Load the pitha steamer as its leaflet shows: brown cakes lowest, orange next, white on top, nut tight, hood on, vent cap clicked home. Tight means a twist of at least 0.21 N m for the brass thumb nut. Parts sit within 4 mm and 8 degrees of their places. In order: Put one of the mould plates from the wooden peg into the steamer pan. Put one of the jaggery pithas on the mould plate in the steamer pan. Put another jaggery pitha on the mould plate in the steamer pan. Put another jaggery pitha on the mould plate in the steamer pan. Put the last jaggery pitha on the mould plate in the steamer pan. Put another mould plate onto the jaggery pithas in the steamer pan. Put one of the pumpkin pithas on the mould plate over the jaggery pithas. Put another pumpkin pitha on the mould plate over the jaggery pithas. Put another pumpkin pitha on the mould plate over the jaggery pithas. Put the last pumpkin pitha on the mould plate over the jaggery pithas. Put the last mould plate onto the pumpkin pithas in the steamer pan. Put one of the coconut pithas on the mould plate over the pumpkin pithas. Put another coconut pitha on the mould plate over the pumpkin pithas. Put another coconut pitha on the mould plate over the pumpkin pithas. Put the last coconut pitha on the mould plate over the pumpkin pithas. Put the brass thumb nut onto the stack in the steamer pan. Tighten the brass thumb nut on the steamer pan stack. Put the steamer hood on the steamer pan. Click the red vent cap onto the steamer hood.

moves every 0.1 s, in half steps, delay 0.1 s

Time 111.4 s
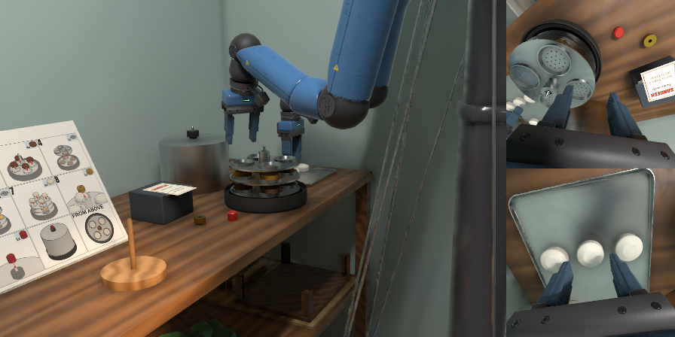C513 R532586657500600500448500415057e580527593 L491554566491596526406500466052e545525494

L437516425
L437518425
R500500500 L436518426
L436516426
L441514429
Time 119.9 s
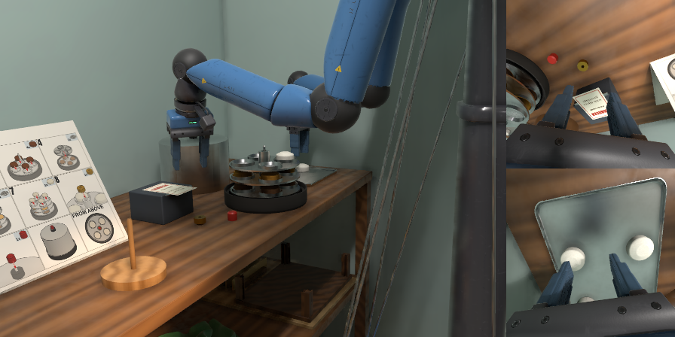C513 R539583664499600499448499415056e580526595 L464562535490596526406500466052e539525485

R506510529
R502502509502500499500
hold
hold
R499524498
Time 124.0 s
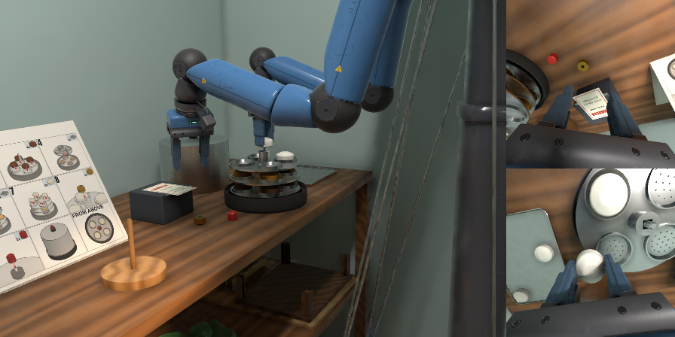C513 R507563608499600501448501415042e580528582 L464562535490596526406500466052e539525485

R487500475
hold
hold
hold
R500512500
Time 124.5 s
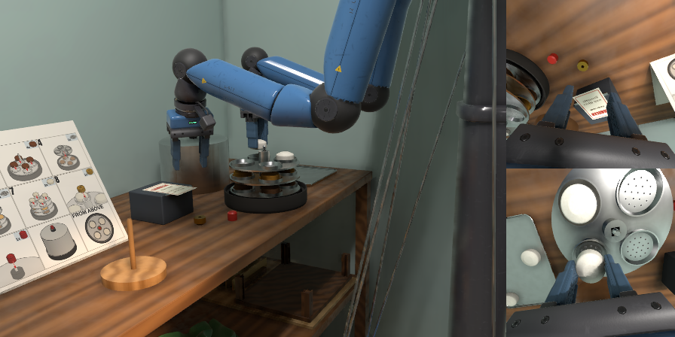C513 R504563602500600500448500415042e578527581 L464562535490596526406500466052e539525485

R500526500
R501528502
R501524502500500500515
R500514500
R500506500
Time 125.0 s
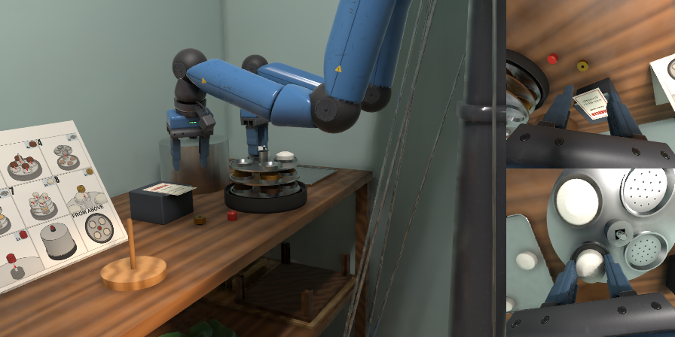C513 R504569602500600500448500415042e579528581 L464562535490596526406500466052e539525485

hold
hold
hold
hold
hold
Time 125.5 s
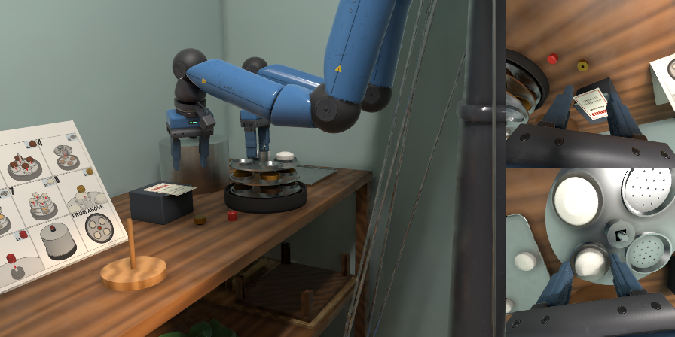C513 R504570602500600500448500415057e579528581 L464562535490596526406500466052e539525485

hold
R500476500503500503500
R499454506504500507500
R500458531505502512500
R502474558504502515500
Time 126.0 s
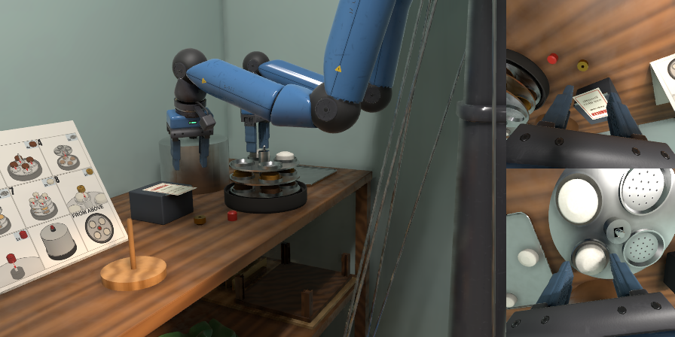C513 R503565603497600501448499415057e579528581 L464562535490596526406500466052e539525485

R505496581502502509500
R507516596501502502500
R508524600502502499500
R508526600504504499500
R508528597
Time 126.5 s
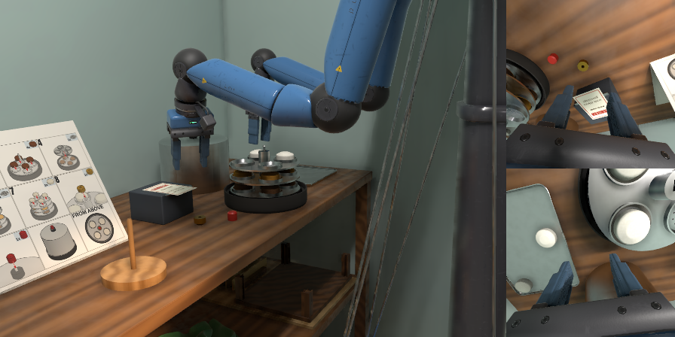C513 R505565625491600503446498416057e578527585 L464562535490596526406500466052e539525485

R508528597503502500500
R510528599503504500500
R508528597504504502500
R507530599504502502500
R507532599504502502500
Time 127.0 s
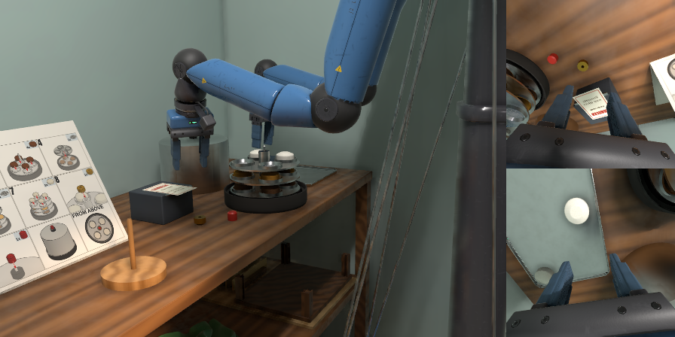C513 R508573652491599505443499418057e572525595 L464562535490596526406500466052e539525485

R507532599505504503500
R507532596504504505500
R506532594504502505500
R505530590505502503500
R505524571505502503500
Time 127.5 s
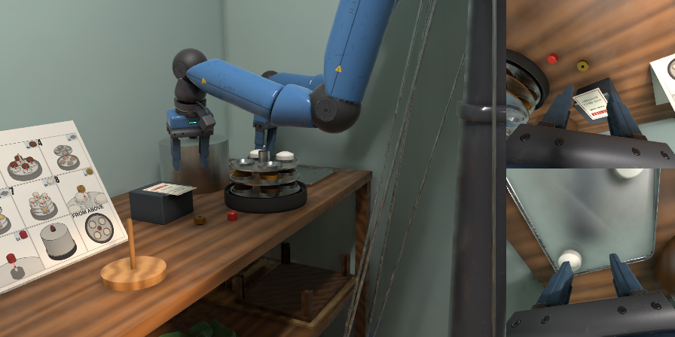C513 R510582678488599508441499419057e566519610 L464562535490596526406500466052e539525485

R503516550
R501508526
hold
hold
hold
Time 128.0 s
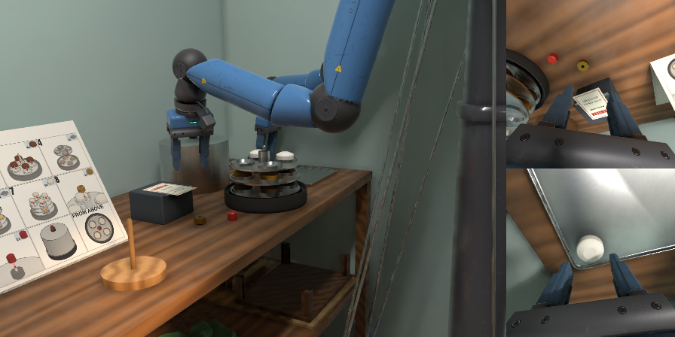C513 R511586690486599510441500419057e563514619 L464562535490596526406500466052e539525485

R500526500
R499550498
R499550498
R500538500
R502522499
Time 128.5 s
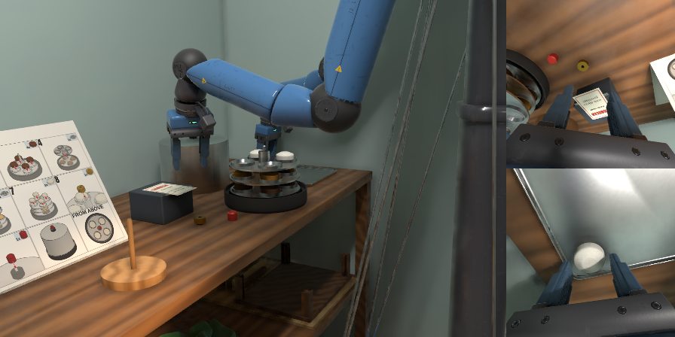C513 R510594690487599510441500419057e561512621 L464562535490596526406500466052e539525485

hold
hold
R500498500498502501484
hold
R500500500500500500500
